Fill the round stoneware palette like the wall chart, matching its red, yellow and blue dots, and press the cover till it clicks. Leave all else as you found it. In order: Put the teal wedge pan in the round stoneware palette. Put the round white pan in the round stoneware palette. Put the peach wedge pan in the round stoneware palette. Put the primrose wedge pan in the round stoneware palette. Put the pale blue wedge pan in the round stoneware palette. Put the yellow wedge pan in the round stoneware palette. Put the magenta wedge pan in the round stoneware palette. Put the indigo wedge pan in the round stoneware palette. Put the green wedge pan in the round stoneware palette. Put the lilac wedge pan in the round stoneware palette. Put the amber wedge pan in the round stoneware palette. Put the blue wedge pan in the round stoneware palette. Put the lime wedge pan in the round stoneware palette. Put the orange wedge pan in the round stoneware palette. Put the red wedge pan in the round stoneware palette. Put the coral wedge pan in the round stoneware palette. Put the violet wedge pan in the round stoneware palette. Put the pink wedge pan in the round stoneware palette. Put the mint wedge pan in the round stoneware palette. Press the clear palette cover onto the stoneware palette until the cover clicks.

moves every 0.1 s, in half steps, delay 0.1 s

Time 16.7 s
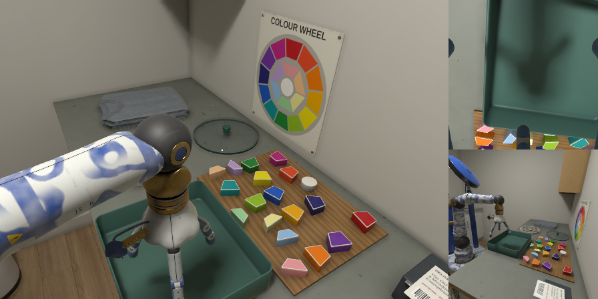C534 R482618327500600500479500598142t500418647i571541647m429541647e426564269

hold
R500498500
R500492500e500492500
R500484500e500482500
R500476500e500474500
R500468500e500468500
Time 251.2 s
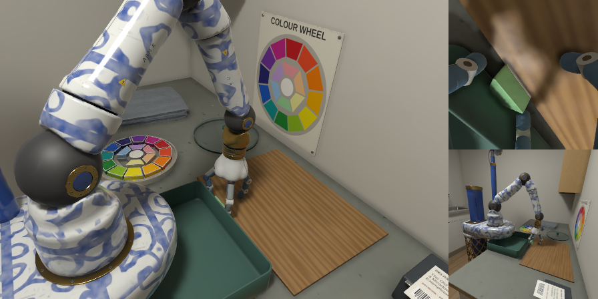C534 R506648400491599494587506451084t500450647i544525646m456525647e481513384

R483500528
R481500533
R476500537
R474500539
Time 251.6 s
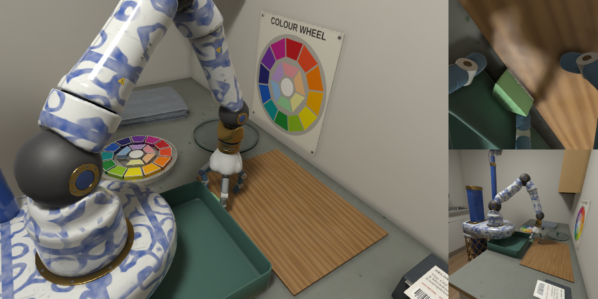C534 R503648407491599494587505451085t500450647i544525646m456525647e478514386

R475500541
R476500539
R479498535
R481498529
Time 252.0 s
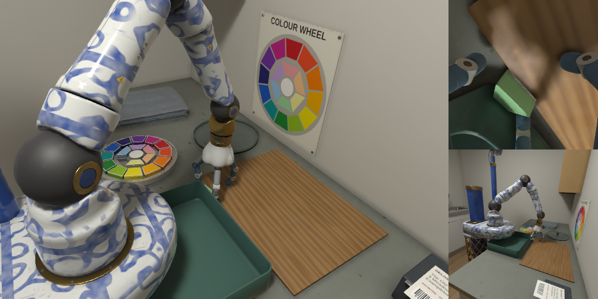C534 R498648415491599494587505452085t500450647i544525646m456525647e473515390

R487500521
R493500512
R497500505
R498500501
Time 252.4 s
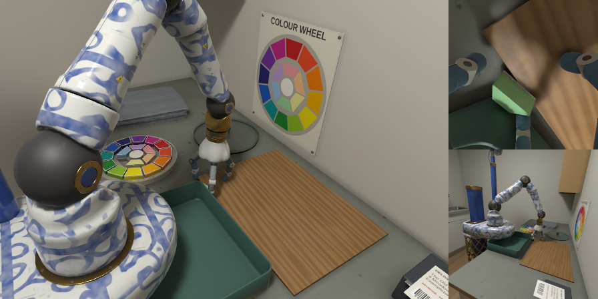C534 R496648419491599494587505451085t500450647i544525646m456525647e471516392

hold
hold
R497500505
R493500512
R490500522
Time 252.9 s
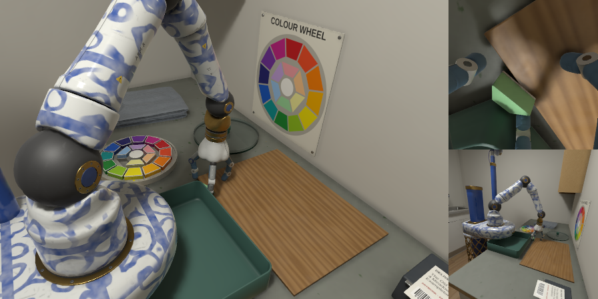C534 R495648420491599494587506452085t500450647i544525646m456525647e471516393

R485498527
R481498533
R478500532
R474500531
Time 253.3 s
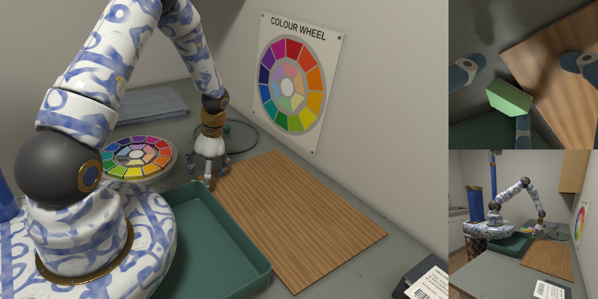C534 R492648426491599494587505451085t500450647i544525646m456525647e468517395

R470500526
R467500521
R469500514
R469500509
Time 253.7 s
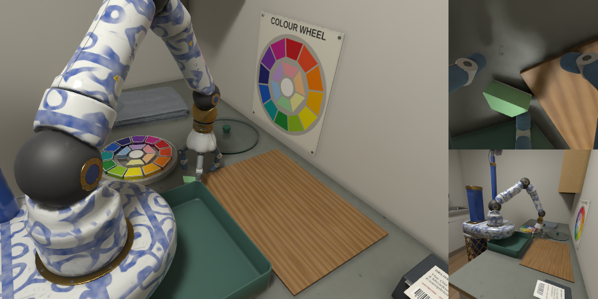C534 R485648431491599494587505451085t500450647i544525646m456525647e464519397

R473500506
R480500504
R488498502
R496488499
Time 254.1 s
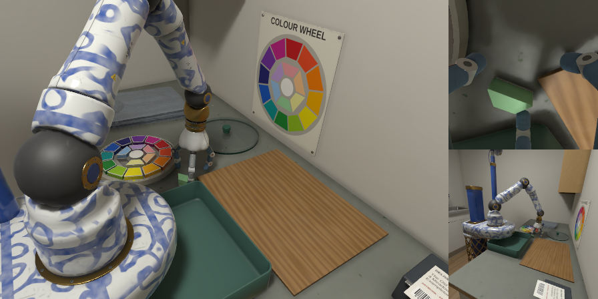C534 R480648432491599494587505452085t500450647i544525646m456525647e461518398

R503476497
R508458498
R508450500
R504464499
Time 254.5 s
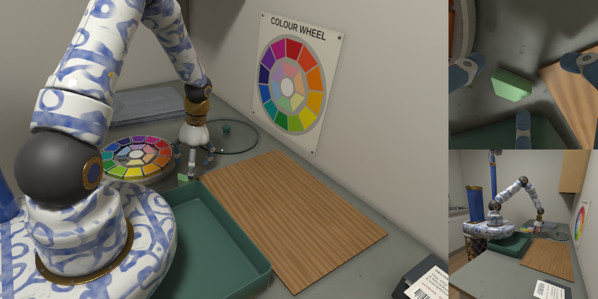C534 R481642432491599495587506452085t500450647i544525646m456525647e460515396

R500486500
hold
hold
R506514494502516493500
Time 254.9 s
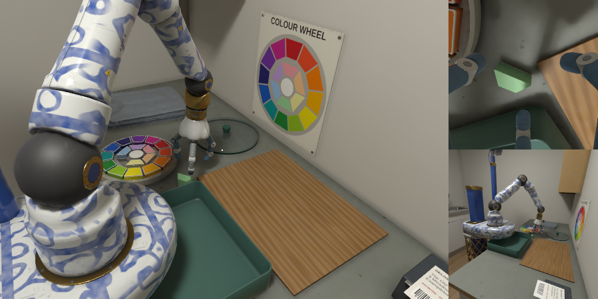C534 R481639432491599495587506451085t500450647i544525646m456525647e459512393

R511528488505530488500
R511536486506536486500
R507538488507532488500
R504532493503520491500
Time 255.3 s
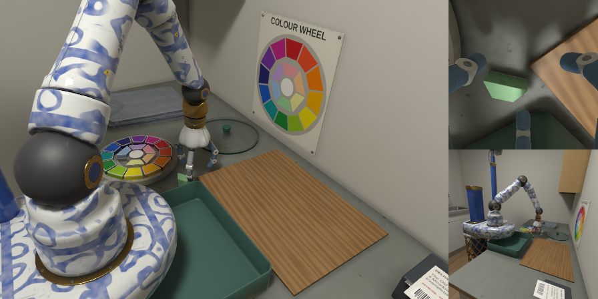C534 R483645430498600499576501435085t500450647i544525646m456525647e457514395

R500524500
R494514508
R491506513
R489500518
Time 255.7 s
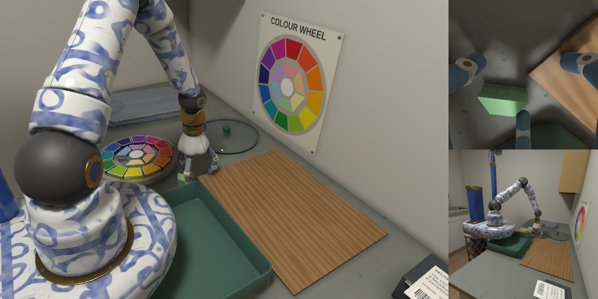C534 R483649431501600500572499431085t500450647i544525646m456525647e456517398

R489500520
R491500517
R493498511
R497488503
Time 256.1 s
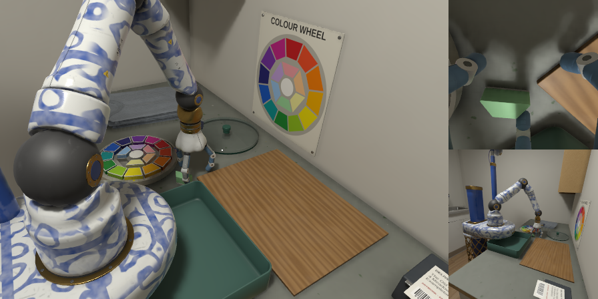C534 R481649434501600500572499431085t500450647i544525646m456525647e454518399

R499478498
R501462498
R502452499500498500500t500503500i497499500m502499500
R499466498500488500500t500508498i492496498m507496498
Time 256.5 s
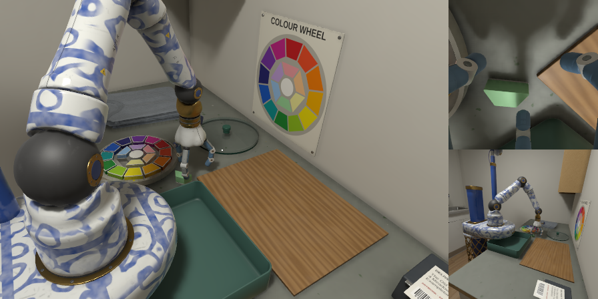C534 R481643434501600500572500431085t500450647i544525646m456525647e452515397

R497488497500474500500t500512492i489494493m510494493
R495500497500450500500t500512490i490494491m510494491
R494502495500430500500t500511488i490494488m511494488
R494502494500420500500t500507497i497498499m504498499
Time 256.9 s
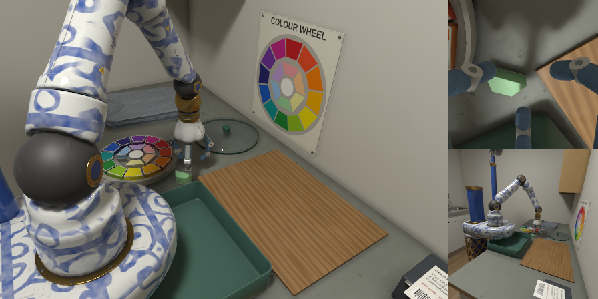C534 R480641434501600500588500452058t500463639i532518639m467519639e453512394

R491500492498418501500t500498502i499500498m501500498
R491500492498418501500t500498501i499499497m502499497
R492500494501418502500t500499498
R494500494501418502500t500503495i498499497
